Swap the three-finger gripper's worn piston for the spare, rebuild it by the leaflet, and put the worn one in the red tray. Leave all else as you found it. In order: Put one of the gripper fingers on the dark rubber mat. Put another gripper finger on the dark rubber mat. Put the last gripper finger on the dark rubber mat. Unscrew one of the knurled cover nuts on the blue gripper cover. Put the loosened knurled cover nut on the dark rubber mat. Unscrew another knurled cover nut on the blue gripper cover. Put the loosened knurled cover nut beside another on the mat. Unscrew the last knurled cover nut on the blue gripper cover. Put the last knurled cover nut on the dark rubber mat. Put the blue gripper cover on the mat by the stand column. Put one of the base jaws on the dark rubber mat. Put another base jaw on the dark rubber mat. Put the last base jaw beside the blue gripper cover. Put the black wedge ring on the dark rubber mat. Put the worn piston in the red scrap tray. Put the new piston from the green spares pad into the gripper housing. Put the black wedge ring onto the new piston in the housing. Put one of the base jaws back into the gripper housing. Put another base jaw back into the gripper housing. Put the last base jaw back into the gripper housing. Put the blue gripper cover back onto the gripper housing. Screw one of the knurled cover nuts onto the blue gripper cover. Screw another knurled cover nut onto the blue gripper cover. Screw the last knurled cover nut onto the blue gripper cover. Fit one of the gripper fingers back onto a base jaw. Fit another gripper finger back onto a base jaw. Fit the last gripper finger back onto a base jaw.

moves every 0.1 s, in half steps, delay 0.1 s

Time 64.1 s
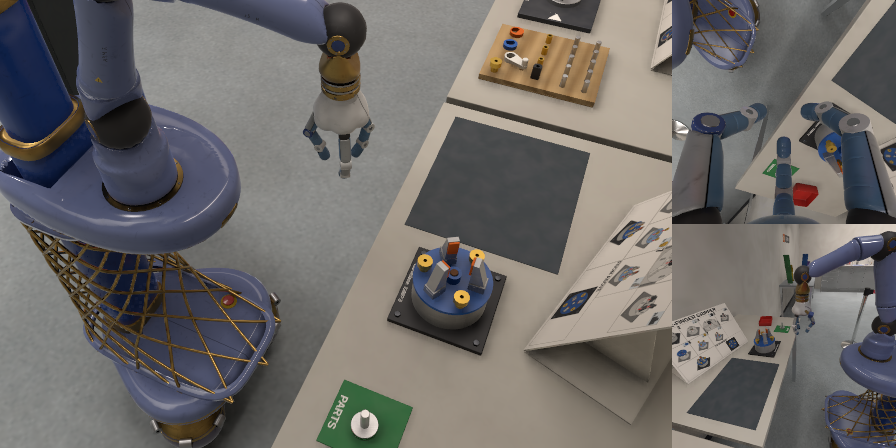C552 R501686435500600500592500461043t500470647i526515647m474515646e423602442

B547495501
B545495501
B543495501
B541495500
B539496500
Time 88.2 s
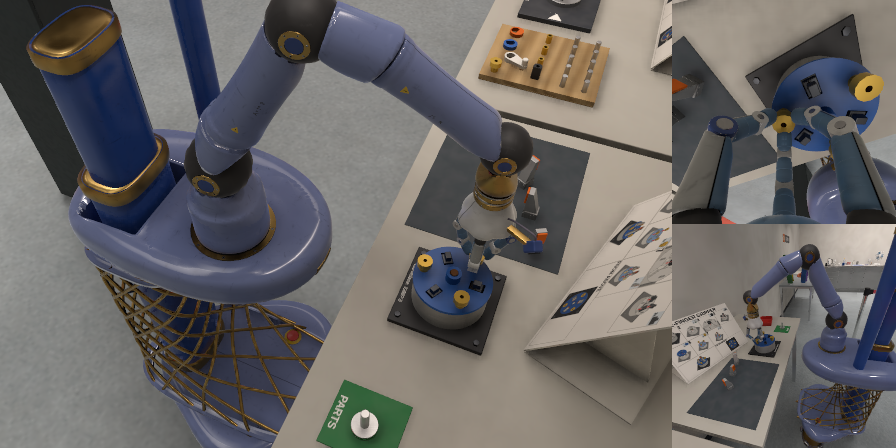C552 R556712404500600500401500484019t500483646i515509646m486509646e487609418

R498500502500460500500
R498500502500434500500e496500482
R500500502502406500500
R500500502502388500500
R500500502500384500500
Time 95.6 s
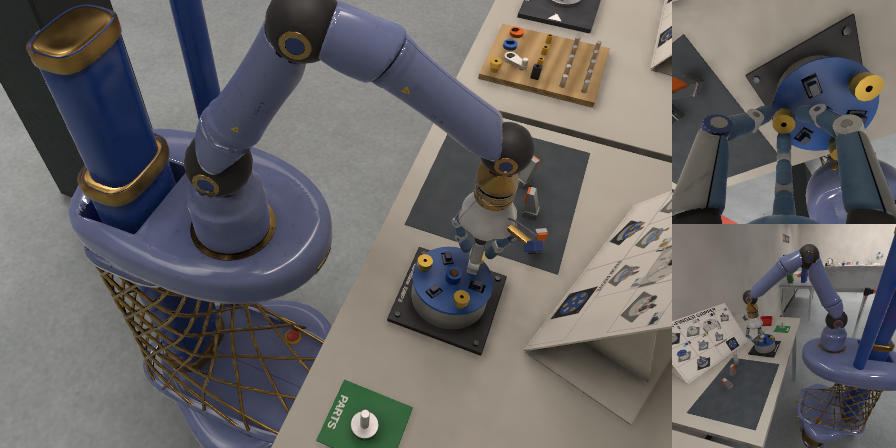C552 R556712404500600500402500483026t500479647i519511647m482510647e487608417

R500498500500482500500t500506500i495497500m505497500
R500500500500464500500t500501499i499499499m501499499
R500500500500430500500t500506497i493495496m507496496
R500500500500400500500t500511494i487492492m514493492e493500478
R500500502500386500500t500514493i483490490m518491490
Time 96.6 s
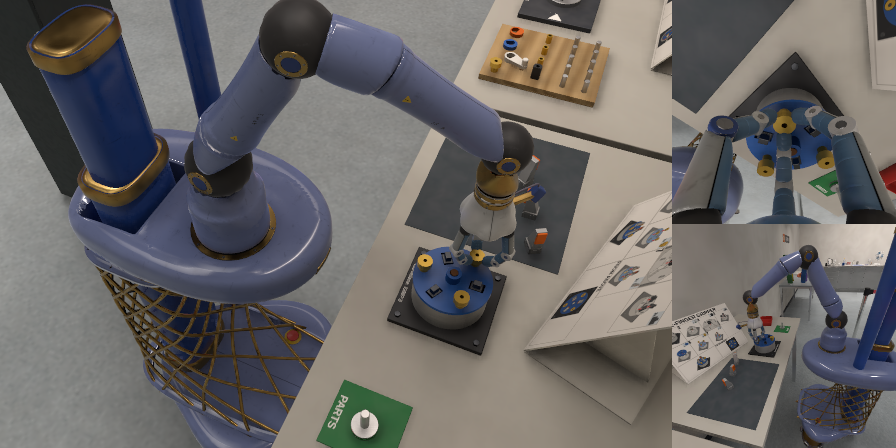C552 R556712404500600500502500400019t500483646i516509646m485509646e486609410

R500498502500382500500
R500498500502382500500
R500498502502384500500
R500498502500384500500
R500498502500384500500e495512468
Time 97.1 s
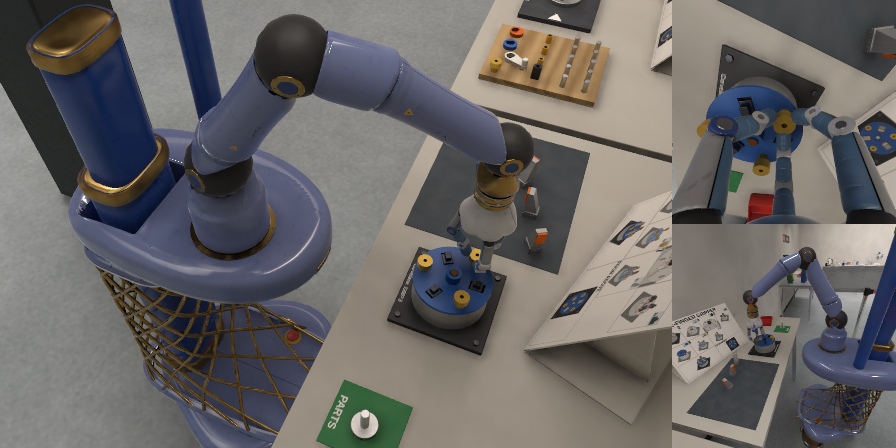C552 R556712404500600500594500467019t500483646i515509646m484508646e484611402

R500498502500382500500
R500498502500382500500
R500498502500382500500
R502498502500382500500
R502498502500382500500e499520460
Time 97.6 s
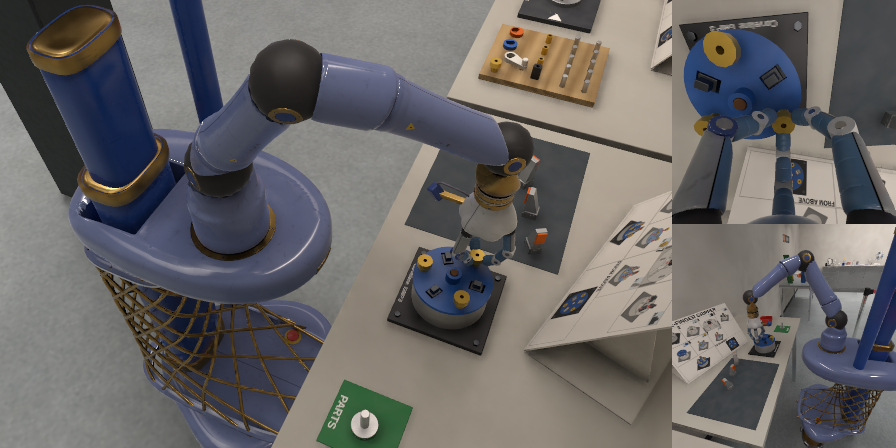C552 R556712403500600500571500571019t500482646i515509646m484508646e483615393

R500498504500384500500i486492492m518492490
R500498504500382500500
R500498504500382500500
R502498504500384500500e501532458
R502496504500382500500
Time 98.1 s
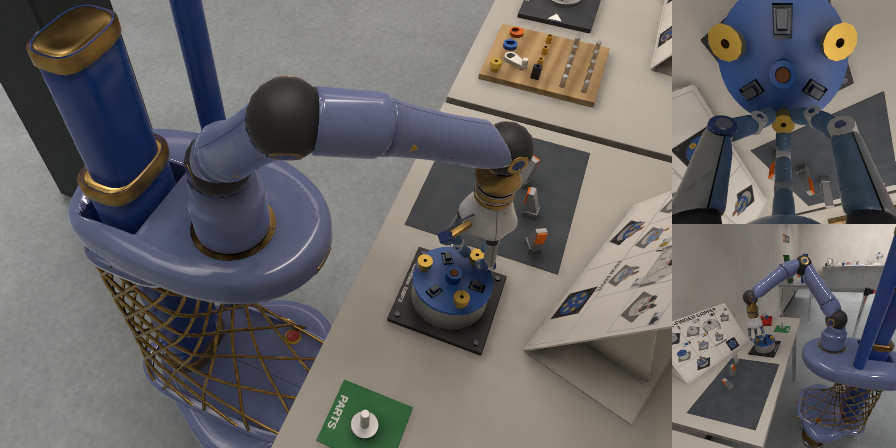C552 R556712403500600500479500598019t500482646i516508646m485508646e483619384

R500496504500392500500
R500498504500432500500
Ri483493492m516491491
R500496504500496500500
hold
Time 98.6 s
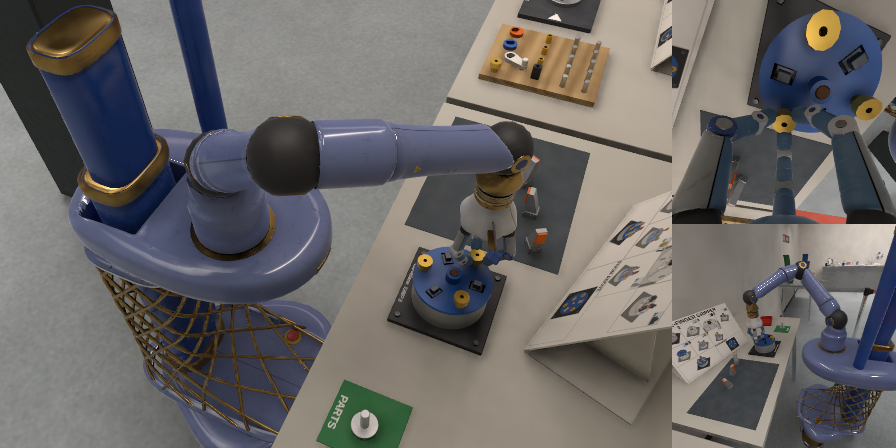C552 R556712403500600500418500557019t500482646i517508646m486508646e483625377

hold
R500500500500500500500
hold
R500498502
hold
R500500500500500500500
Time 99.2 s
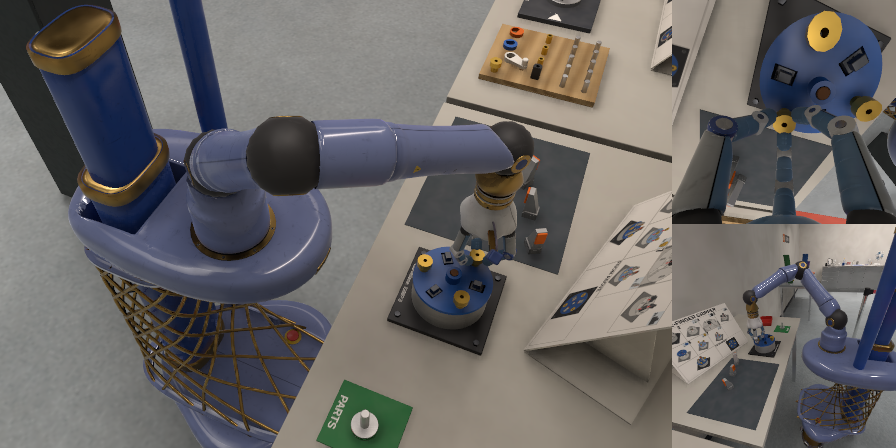C552 R556712403500600499417500556019t500482646i516508646m486509646e483626377

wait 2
Ri483493491m516490490
Rt500512495i483494492m515490491
R500498502500502500500t500506498i492497497m507495497
R500496504500506500500t500499500i500500501m501500500
R500498504500514500500i501500500m499501500
R500498504500528500500t500499499i501501499
R500498502500556500500t500499499i501502499m498501499
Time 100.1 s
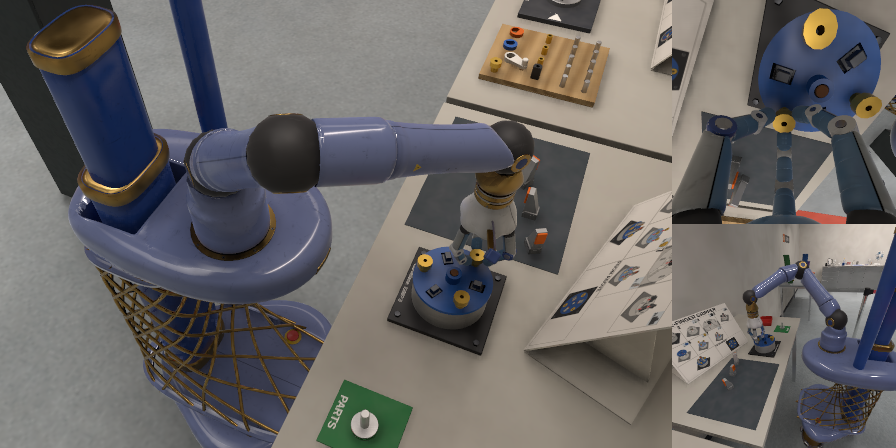C552 R556712403500600499420500561023t500480647i518509648m485509647e483625378

R500500502500590500500t500498499i502502499m497502499
R500500500500610500500t500497500m497502500
R500498500502616500500t500497500i502501500e499476534
R500498498502618500500
R500500498500618500500t500501500m498501500
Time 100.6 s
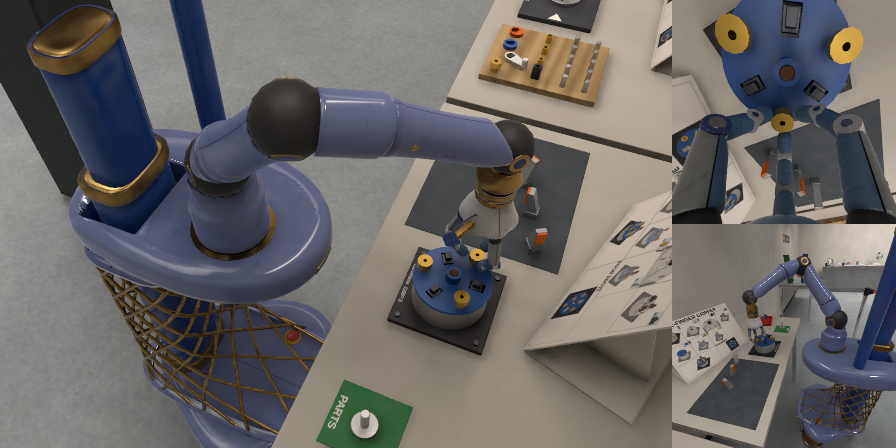C552 R556712404500600500503500600030t500476646i521511646m482511646e483617388

R500500500500618500500t500501500i500501500
R498498500500616500500
R498498500500616500500t500499500e503486530
R500500500500618500500
R500500498500618500500m499500500
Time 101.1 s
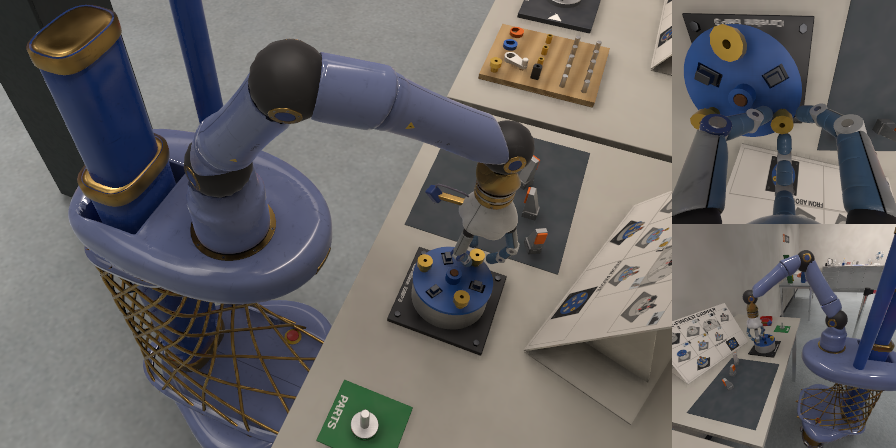C552 R556712404500600500586500551031t500477646i521512646m480512646e483613396

R500498500500616500500
R500498500500616500500
R500500500500616500500
R500500500500616500500e502494520
R500500500500616500500
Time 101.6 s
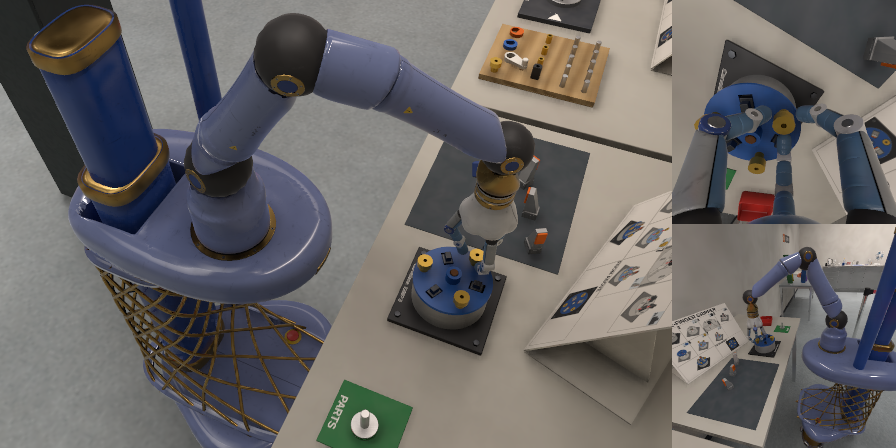C552 R556712404500600500577500437032t500476646i521512646m479512646e485610406

R500500498500618500500
R500498500500618500500
R498498500500618498500
R498500500498616500500
R500500500498616500500
